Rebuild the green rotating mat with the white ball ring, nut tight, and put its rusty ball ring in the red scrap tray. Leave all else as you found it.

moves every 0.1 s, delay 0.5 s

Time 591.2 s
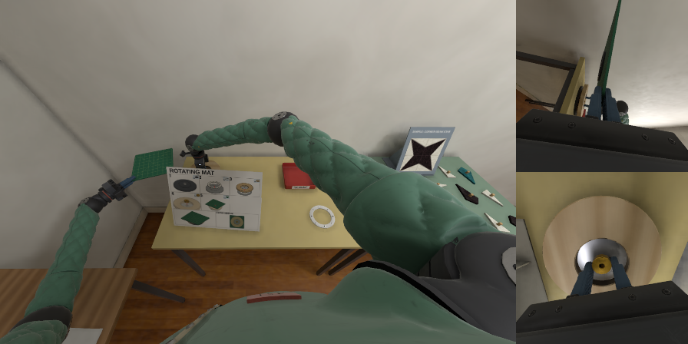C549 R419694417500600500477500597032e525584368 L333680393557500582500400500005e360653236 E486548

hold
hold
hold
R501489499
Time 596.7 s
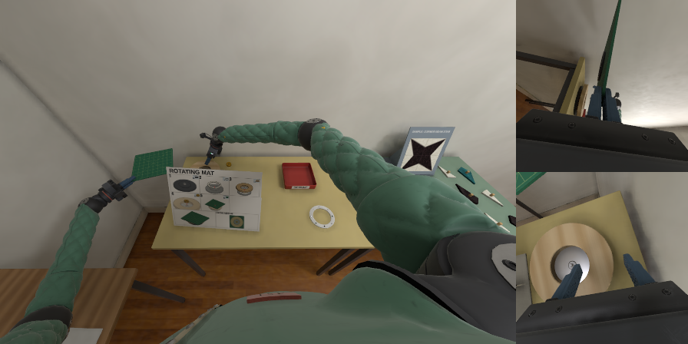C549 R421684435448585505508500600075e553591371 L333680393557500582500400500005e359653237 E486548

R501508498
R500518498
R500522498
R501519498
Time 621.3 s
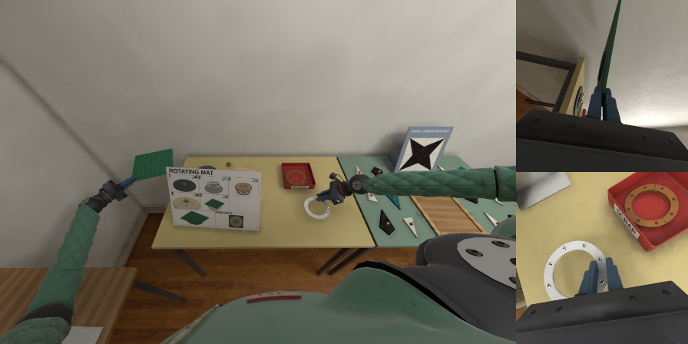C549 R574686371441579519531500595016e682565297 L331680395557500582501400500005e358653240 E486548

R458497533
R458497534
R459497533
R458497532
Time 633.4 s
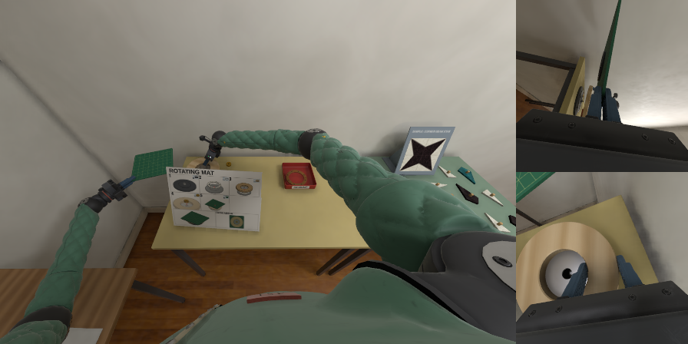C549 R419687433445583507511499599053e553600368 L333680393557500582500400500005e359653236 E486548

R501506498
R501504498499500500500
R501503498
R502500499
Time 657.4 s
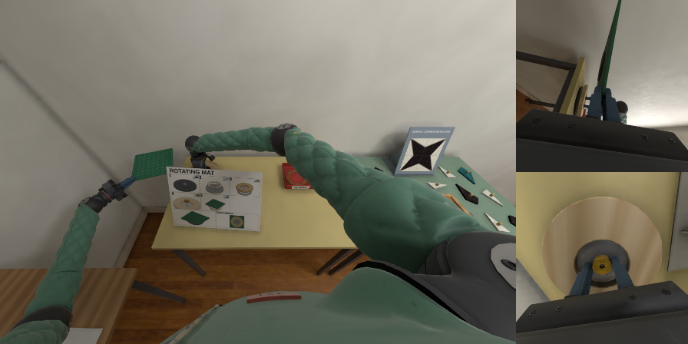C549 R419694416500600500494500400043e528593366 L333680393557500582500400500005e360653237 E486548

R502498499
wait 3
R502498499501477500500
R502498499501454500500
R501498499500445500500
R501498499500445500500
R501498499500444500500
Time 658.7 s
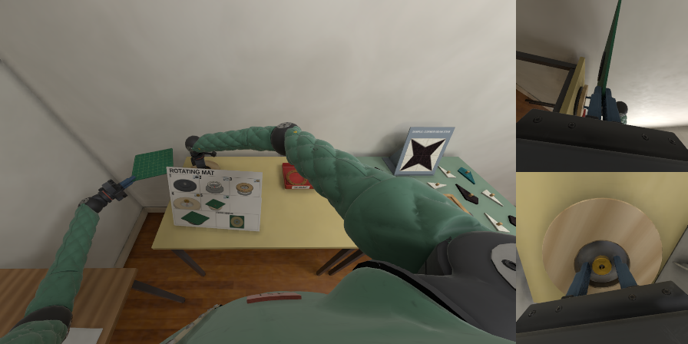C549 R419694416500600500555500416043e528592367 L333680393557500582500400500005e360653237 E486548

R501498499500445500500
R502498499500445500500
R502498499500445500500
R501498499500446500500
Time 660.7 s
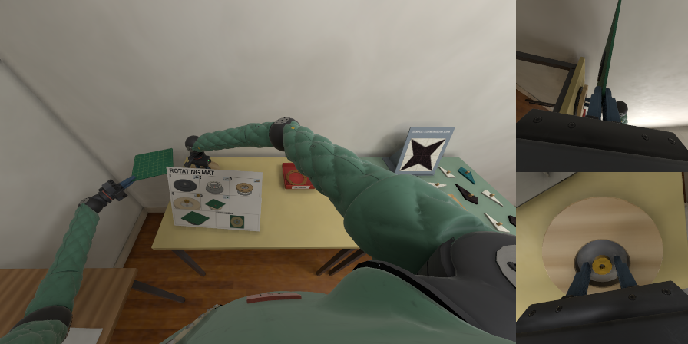C549 R419694416500600500400500503043e526588368 L333680393557500582500400500005e360653237 E486548

R502498499500488500500
hold
R502498499500500500460
R501498499500500500460
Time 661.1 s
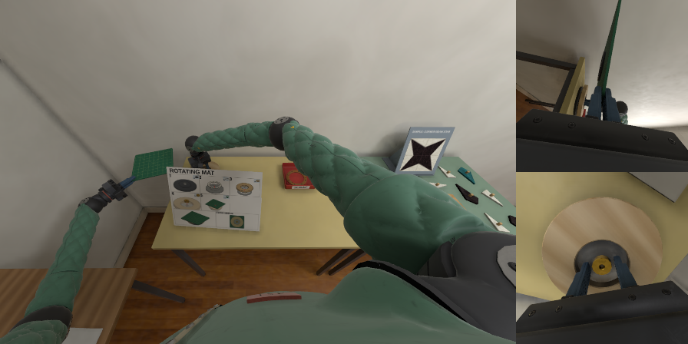C549 R419694416500600500424500435043e526587368 L333680393557500582500400500005e360653237 E486548

R501498499500500500460
R501498499500501501490
R501498499501504501490
R501498499501523500490
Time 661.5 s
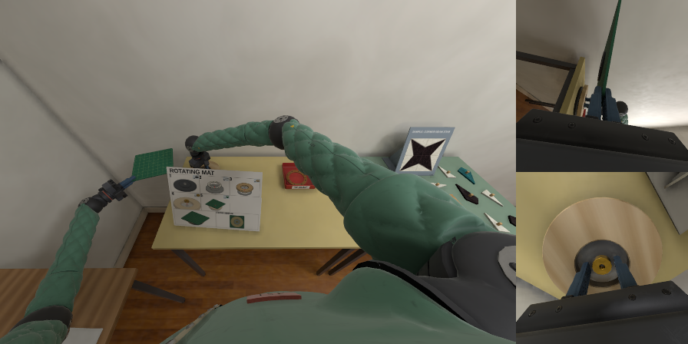C549 R419694416500600500445500416043e526587368 L333680393557500582500400500005e360653237 E486548

R501498499500544500500
R501498499500553500500
R501498499500554500500
R501498499500556500500
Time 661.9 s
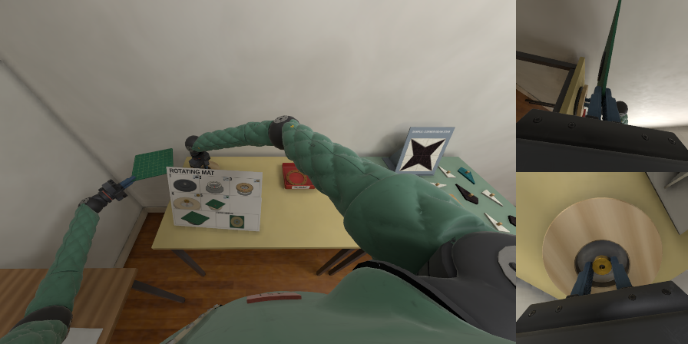C549 R419694416500600500445500417033e526587368 L333680393557500582500400500005e360653237 E486548

R501498499500555500500
R502498499500555500500
R502498499500555500500
R502498499500555500500
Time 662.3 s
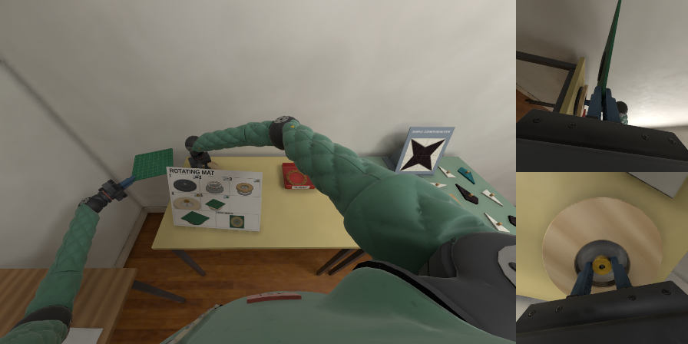C549 R419694416500600500410500456033e526587368 L333680393557500582500400500005e360653237 E486548

R502498499500554500500
R502498499500556500500
R502498499500556500500e488505494
R502498499500556500500
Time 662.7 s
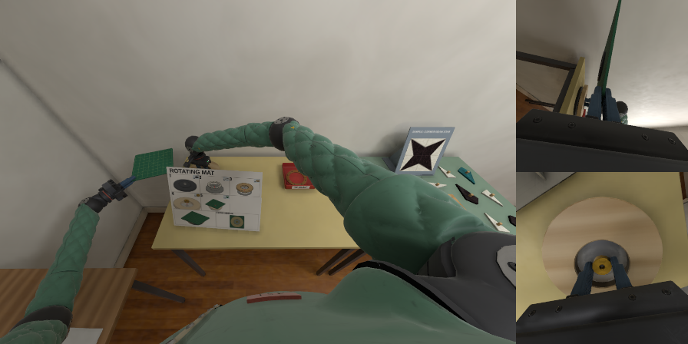C549 R419694416500600500407500536033e526588368 L333680393557500582500400500005e360653237 E486548

R502498499500555500500
R502498499500555500500
R502498498500554500500
R502498498500555500500
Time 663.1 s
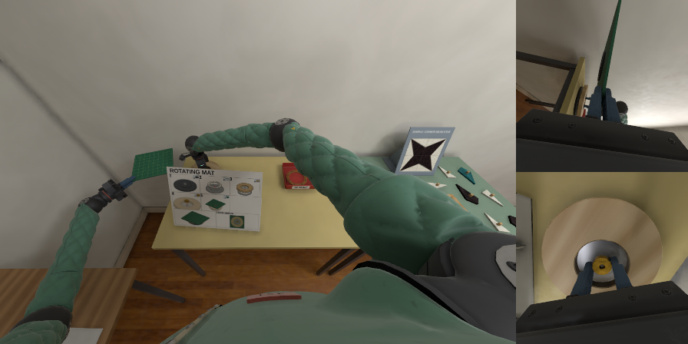C549 R419694416500600500463500593033e527589367 L334680393557500582500400500005e360653237 E486548

R502498498500554500500
R502498498500554500500
R502498498500554500500
R502498498500554500500
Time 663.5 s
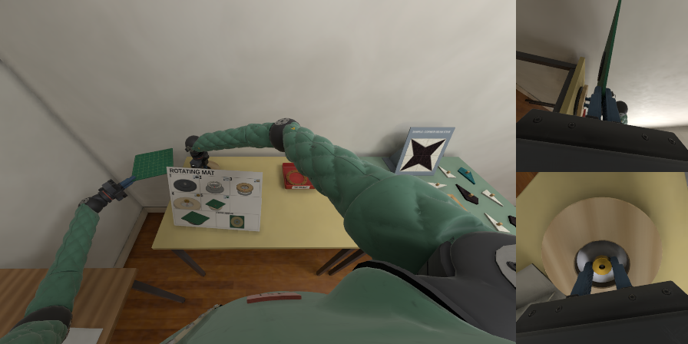C549 R419694416500600500544500590033e527589367 L334680393557500582500400500005e360653237 E486548

R502498498500556500500
R502498498500555500500
R501498498500555500500
R501498498500556500500
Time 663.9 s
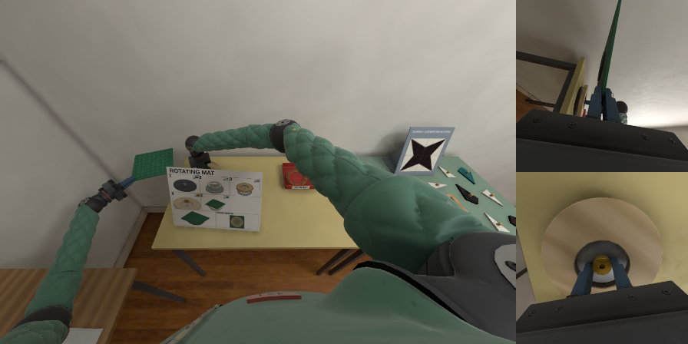C549 R419694416500600500596500529033e527590367 L334680393557500582500400500005e360653236 E486548

R501498498500555500500
R501498498500555500500e487506494
R501498498500551500510
R501498499500533500500
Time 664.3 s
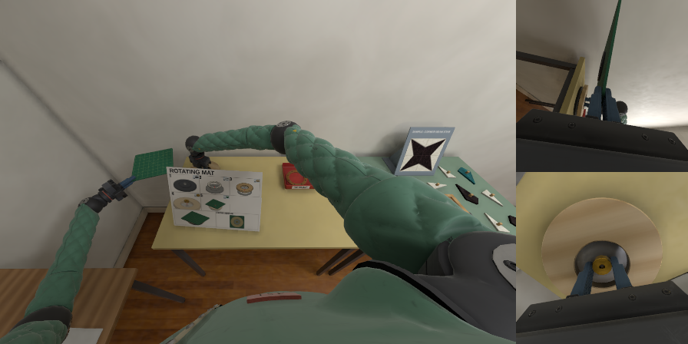C549 R419695416500600500587500450033e528592367 L334680393557500582500400500005e360653236 E486548

hold
R501498499500502500500
hold
hold
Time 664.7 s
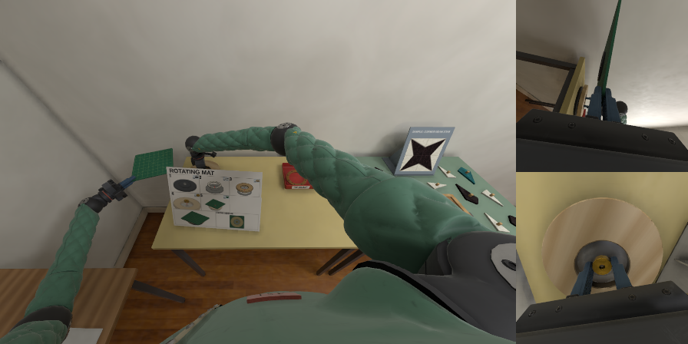C549 R419695416500600500512500401033e528593367 L333680393557500582500400500005e360653237 E486548

R502498499500477500500
R502498499500454500500
R501498499500444500500
R501498499500444501500
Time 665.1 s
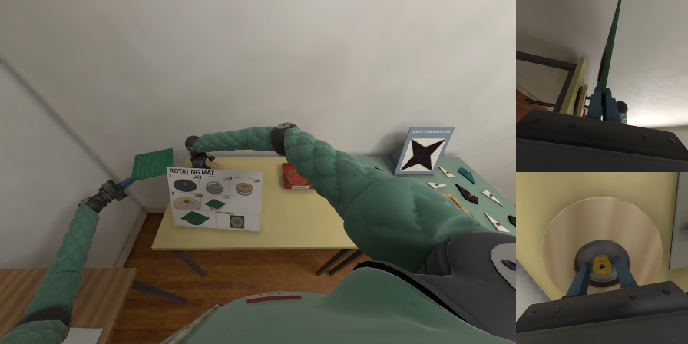C549 R419694416500600500492500400043e528593367 L333680393557500582500400500005e360653237 E486548

R501497499500444501500
R501497499501444500500
R501498499501445500500
R501498499500446500500
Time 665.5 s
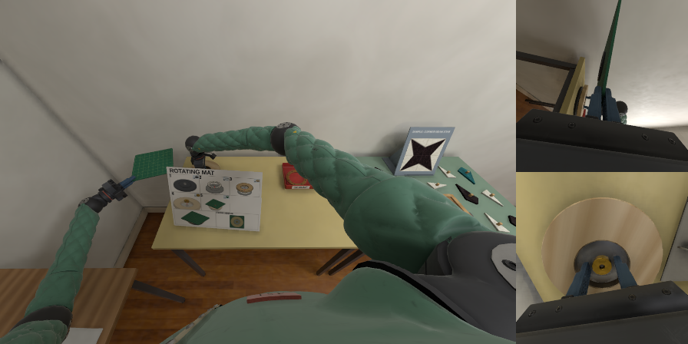C549 R419695416500600500525500403043e528592367 L333680393557500582500400500005e360653237 E486548

R501498499500444500500
R501498499500446500500
R502498499500446500500
R502498499500446500500
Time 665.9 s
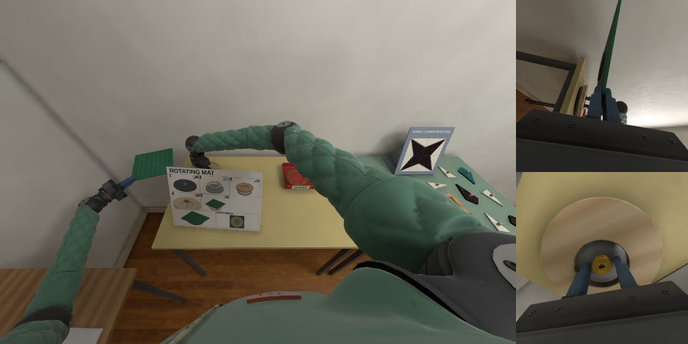C549 R419694416500600500589500454043e527591367 L333680393557500582500400500005e360653237 E486548

R501498499500445500500
R501498499500445500500
R501498499500444500500
R501498499500445500500
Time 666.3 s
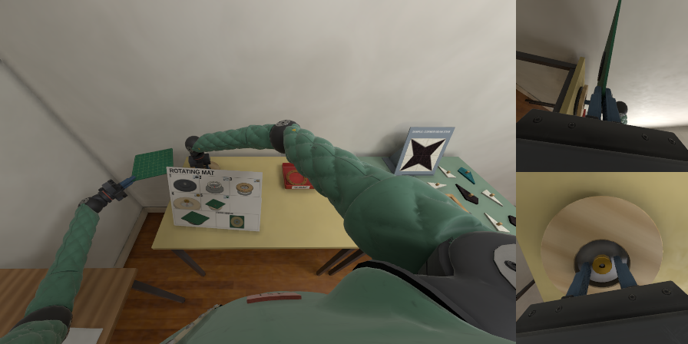C549 R419695416500600500594500533043e527590367 L333680393557500582500400500005e360653237 E486548

R501498499500445500500
R502498499500446500500
R501498499500444501500
R501498499500446501500
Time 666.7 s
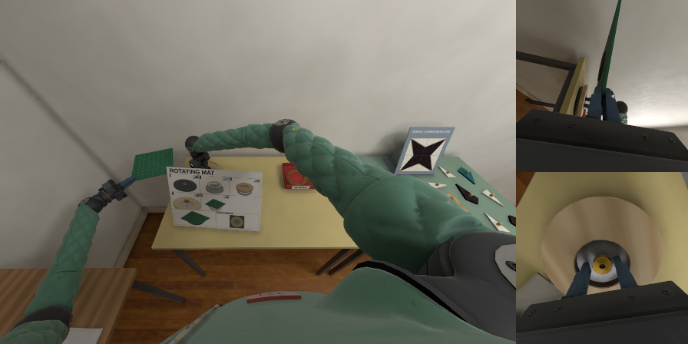C549 R419694416500600500540500592043e527590367 L333680393557500582500400500005e360653237 E486548

R501498499500446500500
R501498499500445499500
R501498499500446500500
R502498499500446500500
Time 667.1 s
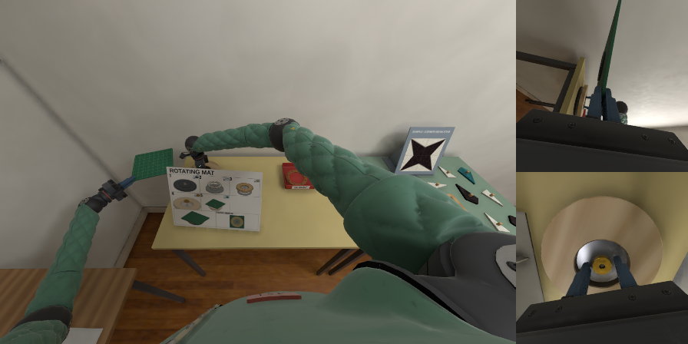C549 R419695416500600500450500587043e527589368 L333680393557500582500400500005e360653237 E486548

R502498499500445500500
R501498499500445500500
R501498499500445500500
R502498499500449500500
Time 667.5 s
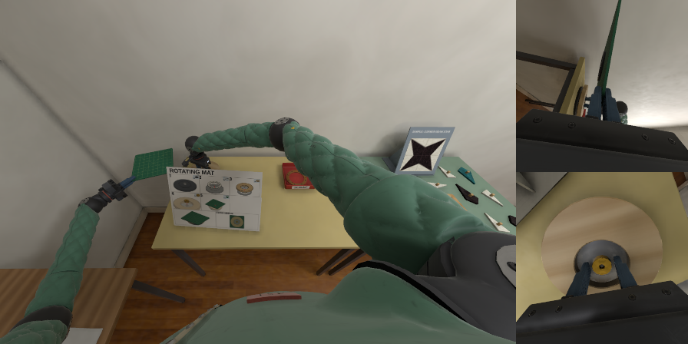C549 R418695416500600500405500532043e526588368 L333680393557500582500400500005e360653237 E486548

R502498499500468500500
R501498499500489500500
hold
R501497499500500500460
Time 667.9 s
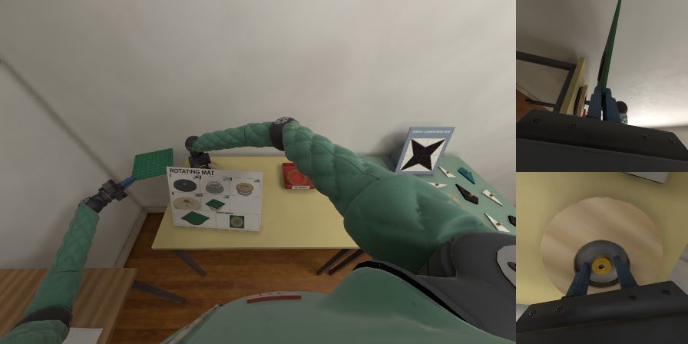C549 R419695416500600500417500445043e526588368 L333680393557500582500400500005e360653237 E486548

R502498499501500500460
R502498499501500500460
R501498499500500500467
R501498499500504500500
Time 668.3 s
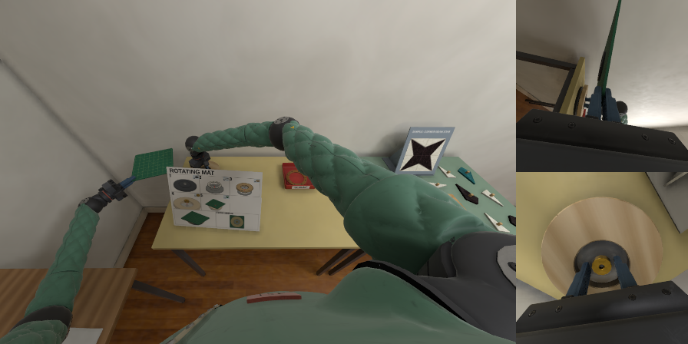C549 R419695416500600500444500417043e526588368 L333680393557500582500400500005e360653237 E486548

R501498499500522500500e487505494
R501498499500541500500
R501498499500550500500
R501498499500552501500
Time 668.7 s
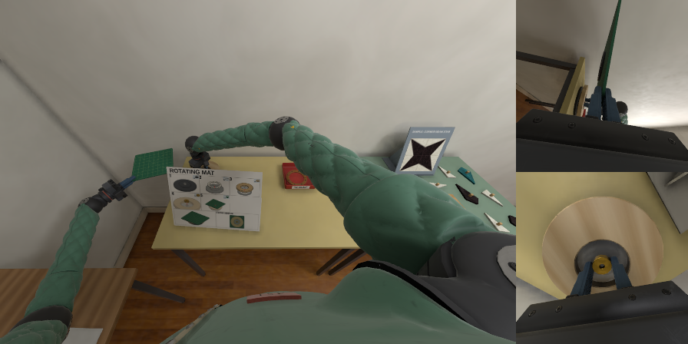C549 R419694416500600500444500417033e526588368 L333680393557500582500400500005e360653237 E486548

R501498499500552501500
R501498499500552500500
R501498499500551500500
R501498499500552501500
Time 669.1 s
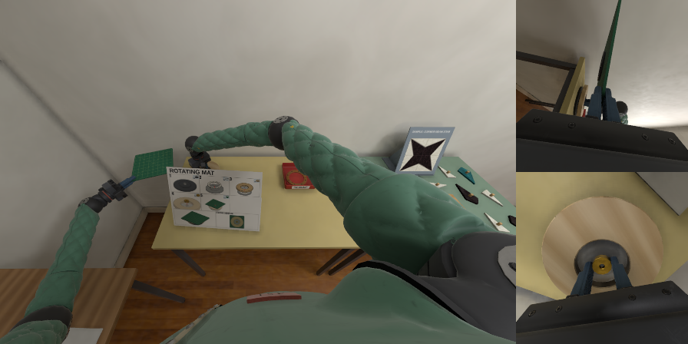C549 R419695416500600500422500438033e526587368 L333680393557500582500400500005e360653237 E486548

R501498499500552500500
R501498499500552500500
R501498499501553500500
R501498499501552500500
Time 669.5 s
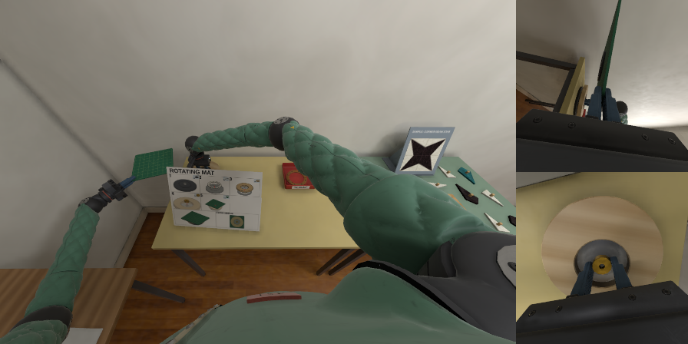C549 R419695416500600500401500511033e526588368 L333680393557500582500400500005e360653237 E486548

R501498499500551501500e488505495
R501498499501552501500
R501498499501552500500
R501499499500552500500
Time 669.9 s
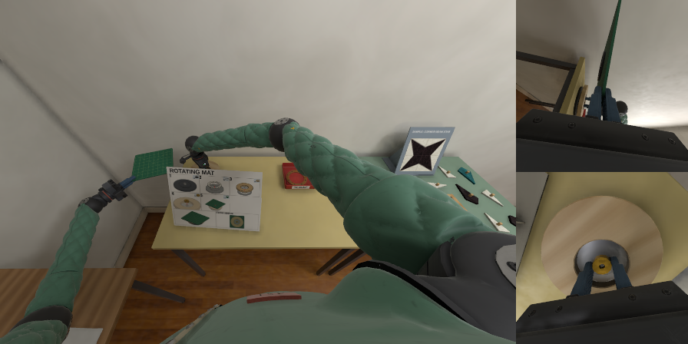C549 R419695416500600500446500584033e526589367 L333680393557500582500400500005e360653237 E486548

R501499499500552500500
R501500499500552500500
R501501499500553500500
R501501499500552500500
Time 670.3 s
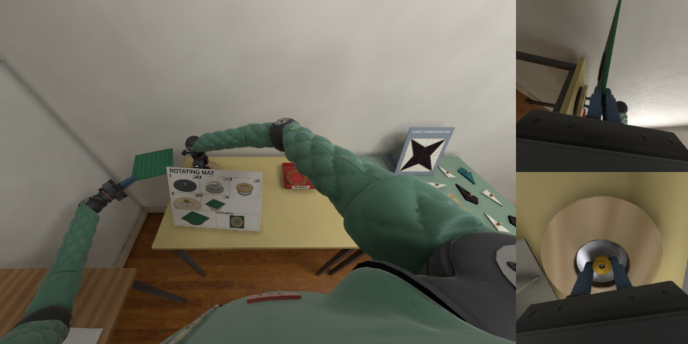C549 R419695416500600500520500598033e526589367 L333680393557500582500400500005e360653237 E486548

R501501499500553500500
R501502499500552500500
R501502499500552500500
R501502499500553500500
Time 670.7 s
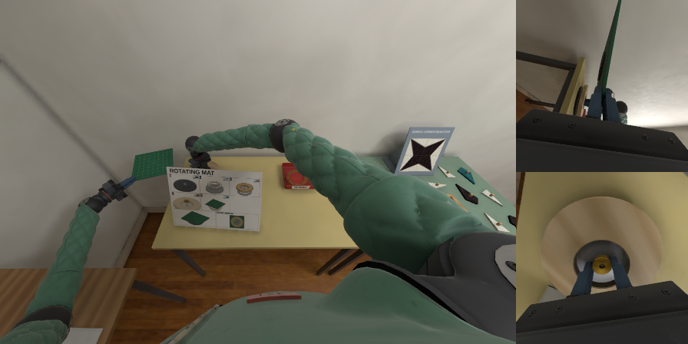C549 R419695416500600500577500563033e526590367 L333680393557500582500400500005e360653237 E486548

R501502499500552500500
R501502499500552500500
R501501499500553500500
R502501498500548500500
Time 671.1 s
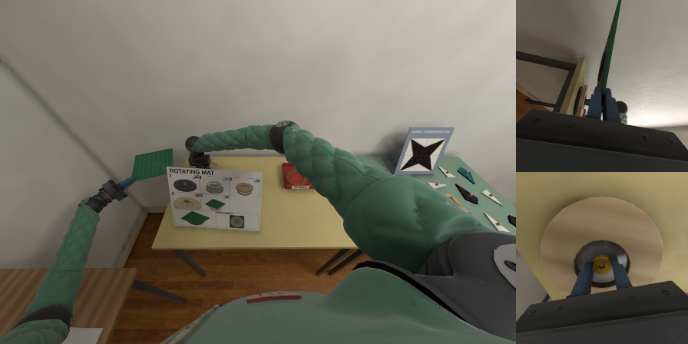C549 R418695416500600500600500491033e526591367 L333680394557500582500400500005e360653237 E486548

R502500498500532500500
R502500498500514500500
hold
hold
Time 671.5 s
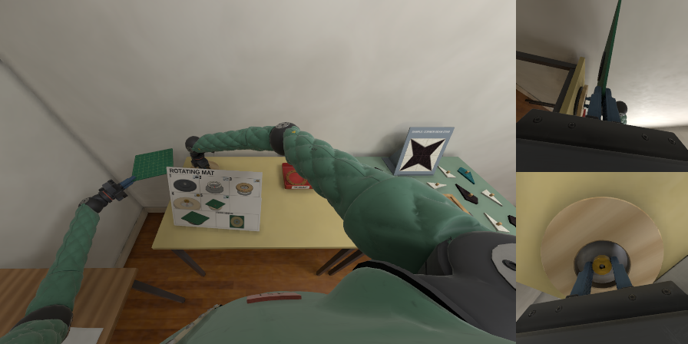C549 R418695416500600500557500418033e527593367 L333680394557500582500400500005e360653237 E486548

R502500499500501500513
hold
hold
hold
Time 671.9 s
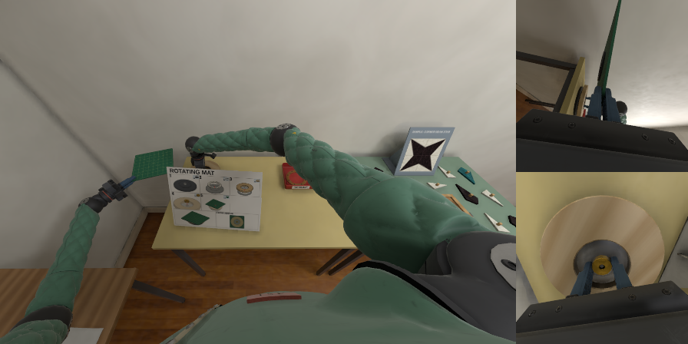C549 R418695416500600500524500403033e527594366 L333680393557500582500400500005e360653237 E486548

R502497499500500500500
R502486498
R501475499500499500540
R501469499500496500540
R502467499500493500540e495485504 L505496499
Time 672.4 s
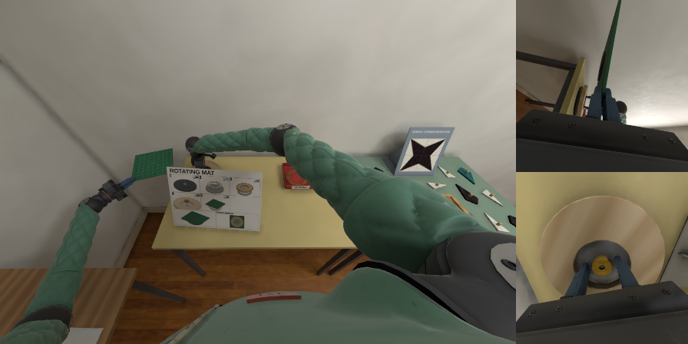C549 R419696416500600500523500403046e527594366 L333680393557500582500400500005e360653237 E486548

R502463500500489500524 L522495499501503499500
R501460499500486500500 L540493499501506500500
R501458498500484500500 L549492500502507500500
R502458499500484500500 L550492500502507499500e508504506
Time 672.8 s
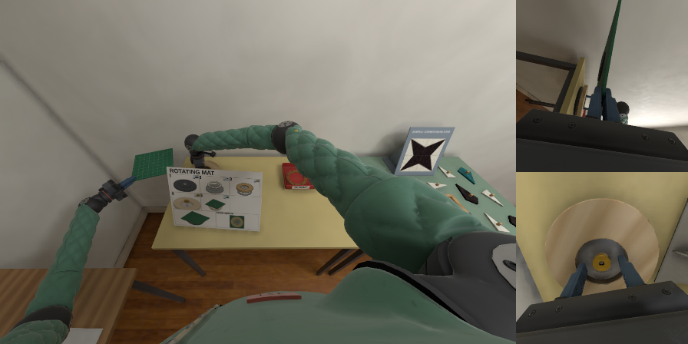C549 R419689415500600500524500403078e530589368 L333680393557500582500400500005e360653237 E486548

R501459500500485500500 L551492499501507499500e506503507
R500461499500486500500 L549492499501508500500e509504509
R501475499499491500500 L548493499501508500500e511506511
R501489499 L550492500501507499500e512506511
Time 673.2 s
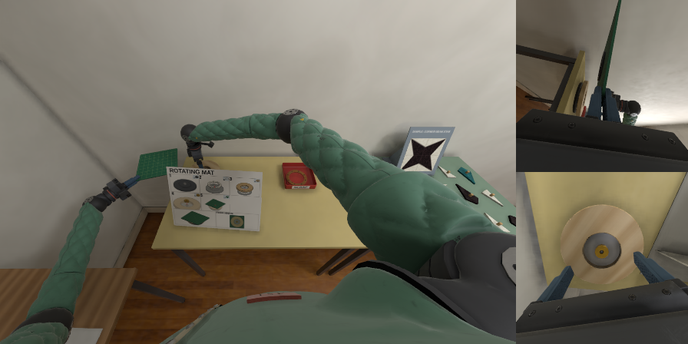C549 R419676415500600500538500408110e533581371 L342679394560501580501400501005e361654235 E486548

R502498499 L551492500501507499500e513506511
L550493500501507499500e513505513
L548496499501507500500e512505515
L544500499500507501500e511504515
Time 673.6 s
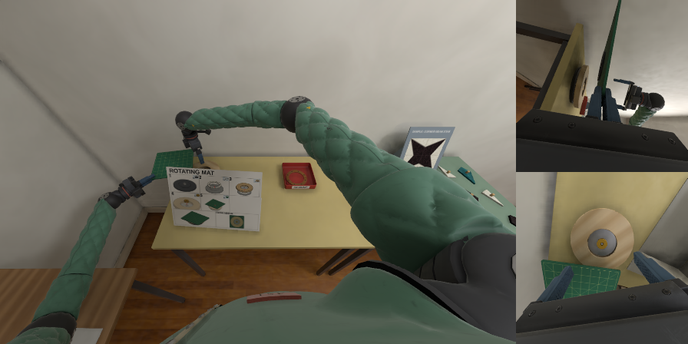C549 R418659415500600501558501419110e535572374 L363677394568501573501400501005e363656233 E486548

R501498499 L529510499498505502500e507502514
L514518499496502504500e503499512
L504514499497500503500e503499510
L501504499e505500509
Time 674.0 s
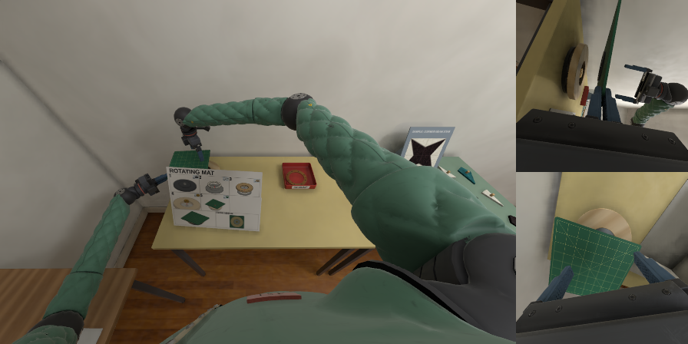C549 R418657415500600500560500420110e536571374 L384675395576502565501400501005e366658234 E486548

Le506502509
hold
hold
hold
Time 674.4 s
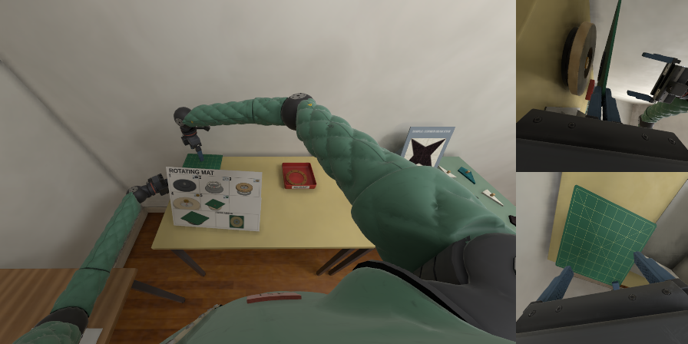C549 R418656415500600500560500420110e535571374 L397680394580508559506400505005e366659236 E486548

hold
L501498499500500499500
hold
hold
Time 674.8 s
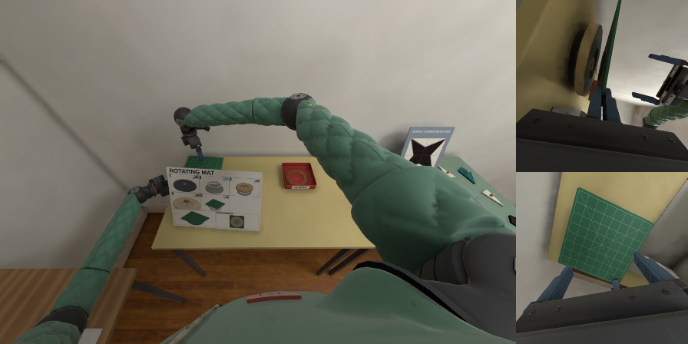C549 R418656415500600500560500420110e535571374 L398682394580510559508401507005e366658236 E486548

hold
L501500499
L500504499
L500507499502500498500
L501507499501500499510
L502503499500500500509
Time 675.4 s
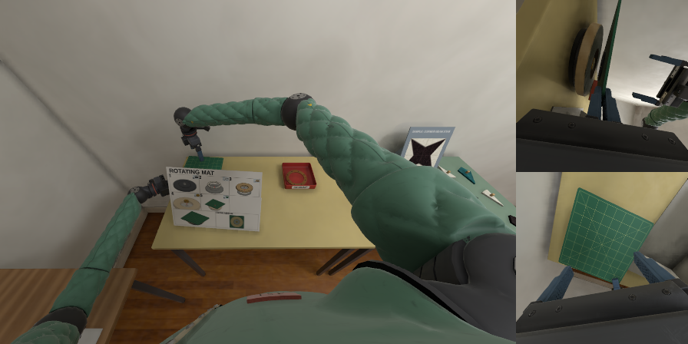C549 R418656415500600500560500420110e535571374 L398682394580511559507401508005e366658236 E486548

hold
hold
L502499499500500501504
L502502500497500505500
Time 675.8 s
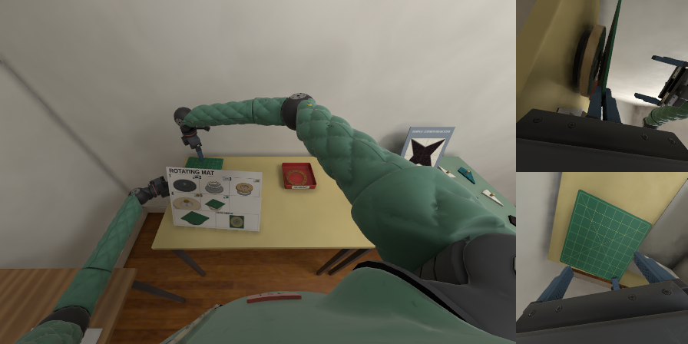C549 R418656415500600500560500420110e535571374 L397685394580510559507400507005e367659237 E486548

L502506500493500510508
L501508500492500513500
L501509499492500513512
L501509499493500511500
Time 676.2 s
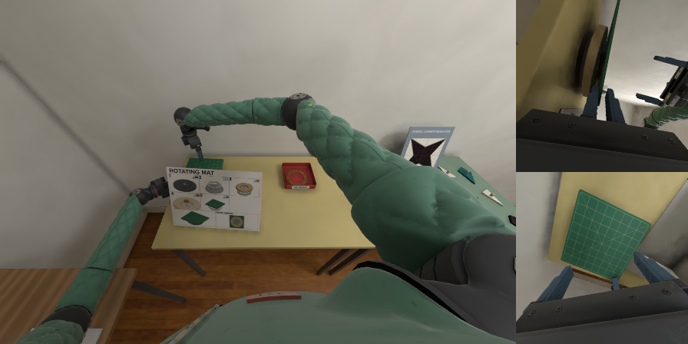C549 R418656415500600500560500420110e535571374 L397686394580510559507401507014e368659237 E486548

R501498499 L501507499495500508500
L500504499497500505500
hold
hold
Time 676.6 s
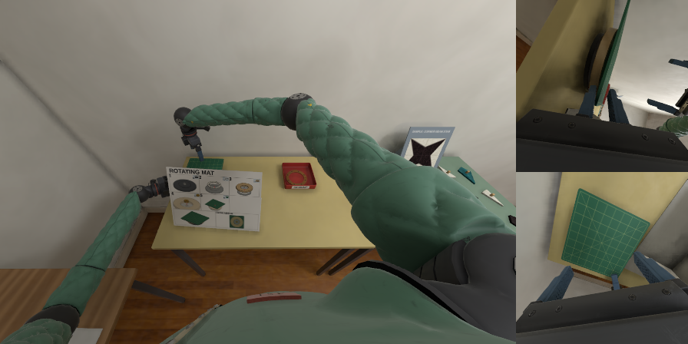C549 R418656415500600500560500420110e535571374 L398690395577530557524405518034e360653238 E486548

hold
hold
hold
L502499499
